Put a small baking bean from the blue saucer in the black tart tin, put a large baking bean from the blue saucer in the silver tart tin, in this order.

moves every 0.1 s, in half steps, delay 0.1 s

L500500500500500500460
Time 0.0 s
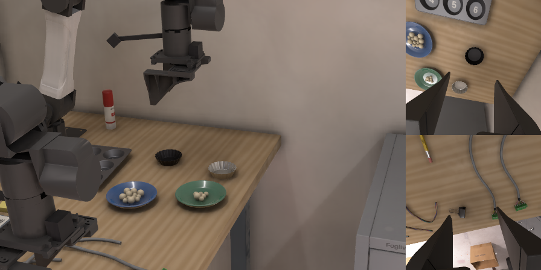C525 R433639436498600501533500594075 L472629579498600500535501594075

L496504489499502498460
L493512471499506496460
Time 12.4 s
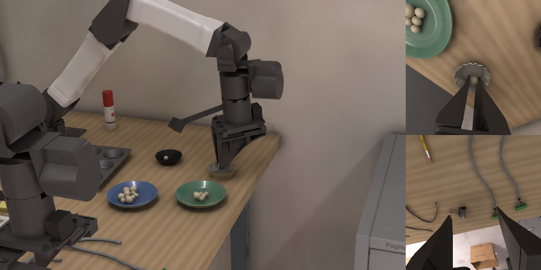C525 R433639436498600501533500594075 L502664562505600502478499598013

L497524497498500501506
L497518497
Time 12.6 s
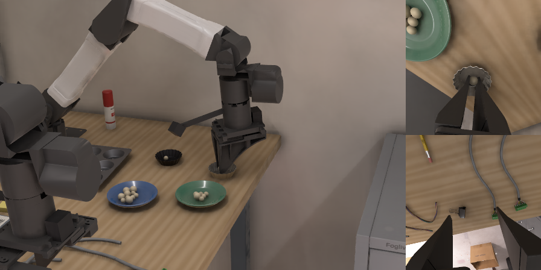C525 R433639436498600501533500594075 L502666563506600502478499597015

hold
hold
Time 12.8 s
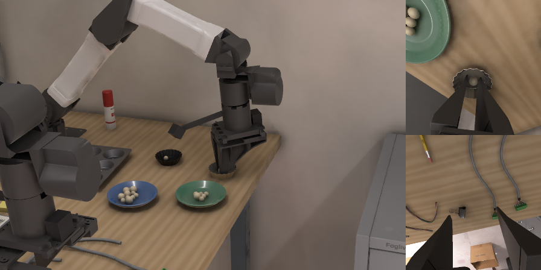C525 R433639436498600501533500594075 L502667562506600502478500598019

L496488495
L496466495500500500500
L497442499
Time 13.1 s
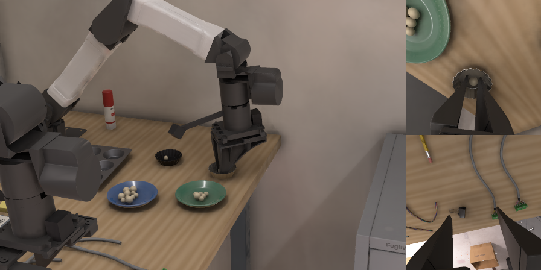C525 R433639436498600501533500594075 L501666562505600502478500598019

L497422503
L492412507497500497500
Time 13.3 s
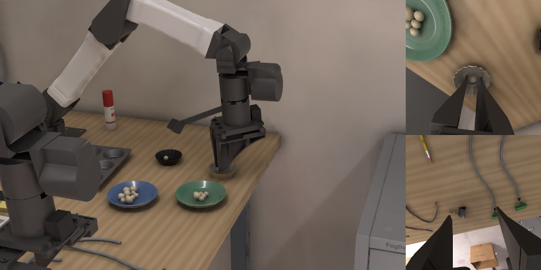C525 R433639436498600501533500594075 L501662563504600502478499597019

L484414509
L477432514
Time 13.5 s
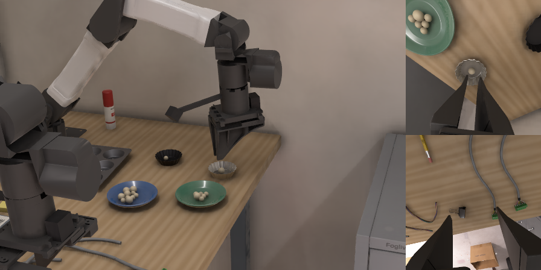C525 R433639436498600501533500594075 L500655563505600502478499597019

L475452514
L482472510500500500500
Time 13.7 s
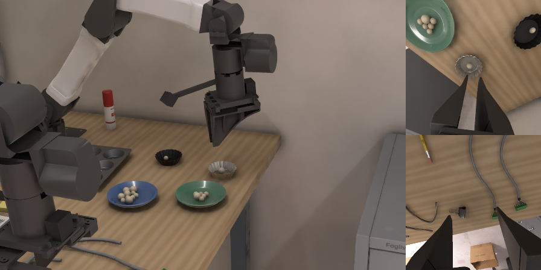C525 R433639436498600501533500594075 L498648564505600502478500597019

hold
hold
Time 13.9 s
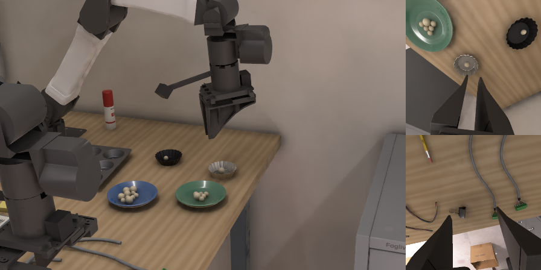C525 R433639436498600501533500594075 L496645565506600502478500597019

hold
hold
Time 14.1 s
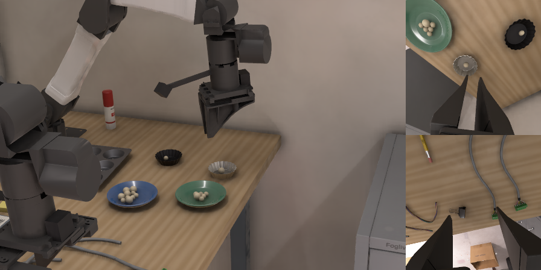C525 R433639436498600501533500594075 L496646565505600502478499597019

hold
hold
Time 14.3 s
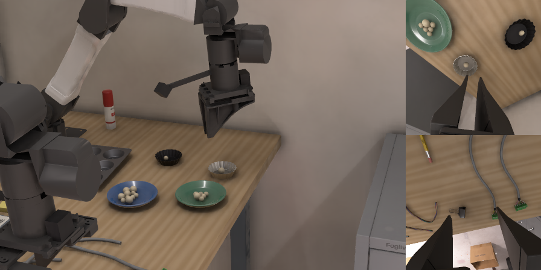C525 R433639436498600501533500594075 L496646565505600502478499597019

hold
hold
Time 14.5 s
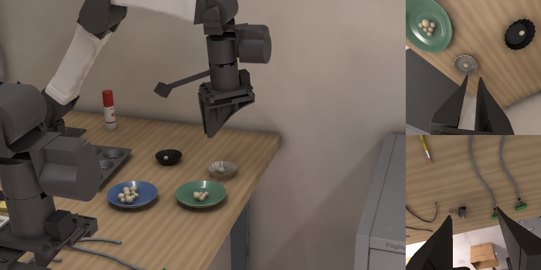C525 R433639436498600501533500594075 L496646565505600502478499597019

hold
hold
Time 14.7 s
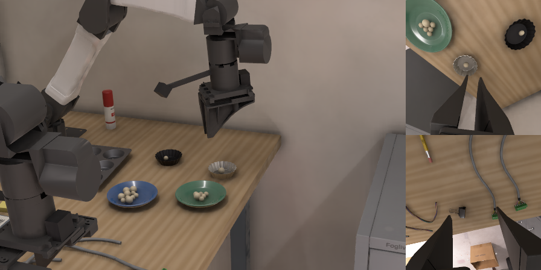C525 R433639436498600501533500594075 L496646565505600502478499597019

done
